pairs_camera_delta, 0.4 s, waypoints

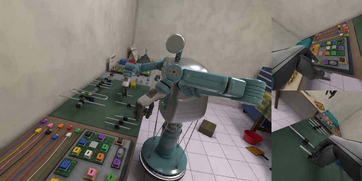R -85 28 1125, -14 89 44, -21 40 -89, 12, tips 15 33 124, 24 60 126, 7 61 125. L 30 115 600, -14 89 44, 83 -14 54, 21, tips 15 -22 124, 15 -72 125, 7 -43 74. Base. Camera 1376, 14 -89 -44

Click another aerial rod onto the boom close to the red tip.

R: position x=-66 y=-135 z=+78 rotation rx=+0.0 ry=-0.4 rz=-0.2 grip=-12 thumb thumb_x=+3 thumb_y=+23 thumb_z=-9 index index_x=-2 index_y=-11 index_z=-4 middle middle_x=-1 middle_y=-10 middle_z=-4 | L: position x=+0 y=+0 z=+0 grip=-1 thumb thumb_x=+0 thumb_y=+0 thumb_z=+0 index index_x=+0 index_y=+0 index_z=+0 middle middle_x=+0 middle_y=+0 middle_z=-1 | base forward=+0 left=+0 turn_left=+0.0
